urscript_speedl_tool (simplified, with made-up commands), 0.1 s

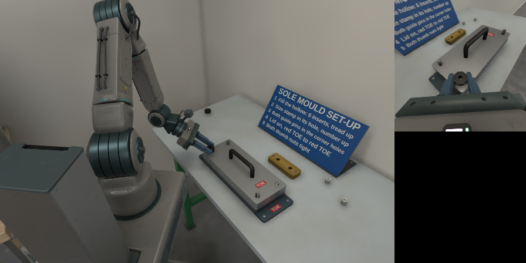R -8 633 751, 78 60 -19, -24 0 -97, 30. Base. Camera 711, -5 59 80, 100 9 0

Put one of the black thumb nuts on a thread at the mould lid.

speedl(in_tool([0.001, 0.001, -0.005, 0.00, 0.00, 0.00]), a=5)
rq_move(150)
set_base([0.000, 0.000, 0.00])
